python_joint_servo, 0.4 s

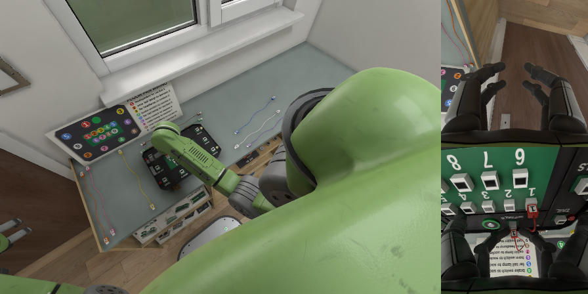R joints -19 -25 61 70 20 -97 -39, 533 -87 43, 44 -2 -90, 5 100 1, 126, tips 19 -86 141, 18 103 128, -18 16 145, -18 -16 146. L joints 39 -26 68 79 53 -117 -75, 474 435 147, 49 8 -87, -17 98 0, 30, tips 18 23 147, 18 -23 146, -18 -23 147, -18 23 147. Torso joints 641. Base. Camera 85 -38 731, 39 -29 -87, -60 -80 0
right.servo_j([-0.323, -0.445, 1.071, 1.217, 0.353, -1.691, -0.687])
right.gripper.move(0.126)
right.move_thumb(0.019, -0.086, 0.141)
right.move_index(0.018, 0.103, 0.128)
right.move_middle(-0.018, 0.016, 0.145)
right.move_ring(-0.018, -0.016, 0.146)
left.servo_j([0.674, -0.450, 1.193, 1.381, 0.925, -2.037, -1.310])
left.gripper.move(0.030)
left.move_thumb(0.018, 0.023, 0.147)
left.move_index(0.018, -0.023, 0.146)
left.move_middle(-0.018, -0.023, 0.147)
left.move_ring(-0.018, 0.023, 0.147)
torso.move(0.641)
base.move(0.000, 0.000, 0.000)

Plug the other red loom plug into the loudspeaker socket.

right.servo_j([-0.318, -0.444, 1.075, 1.218, 0.361, -1.697, -0.694])
right.move_thumb(0.019, -0.109, 0.122)
left.move_index(0.018, -0.023, 0.147)
